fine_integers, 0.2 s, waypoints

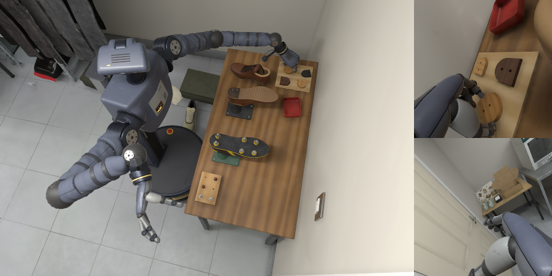R 426 -488 1418, 94 -19 -30, -22 -97 -6, 96, tips 15 -12 123, 21 106 124, 4 106 125, -13 107 122, -28 104 102. L 601 578 824, 13 28 -95, -90 43 0, 33, tips 15 -13 124, 15 -79 126, 6 -44 72, -10 -40 64, -21 -39 58. Base. Camera 646 -564 2378, -20 35 -92, 93 36 -7
42564,-48795,141829,24399,-3281,18115,9600,1493,-1203,12306,2112,10568,12423,394,10636,12531,-1256,10672,12162,-2816,10438,10222,60086,57775,82417,-15325,24206,2414,3293,1492,-1349,12427,1502,-7921,12561,625,-4363,7214,-966,-4040,6398,-2100,-3924,5787,0,0,0

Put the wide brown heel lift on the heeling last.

42558,-48799,141833,24398,-3281,18116,9600,1492,-1200,12307,2113,10562,12425,393,10631,12533,-1256,10666,12164,-2815,10434,10224,60061,57684,83501,-15331,24209,2416,1766,1492,-1949,12427,1483,-7375,12552,625,-4363,6914,-966,-4040,6098,-2039,-3923,5596,3,0,3
